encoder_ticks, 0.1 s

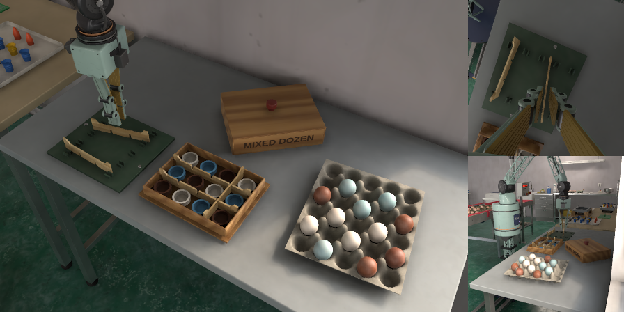R joints 18 46 107 0 27 57, 743 -235 78, 0 0 -100, 97 25 0, 16. Torso joints 230. Base. Camera 128 -983 876, 59 36 -72, 53 -85 1
2255,2574,3267,2048,2352,2700,16,230,0,0,2048

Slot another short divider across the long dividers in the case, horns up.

2256,2584,3268,2048,2342,2700,16,230,0,0,2048
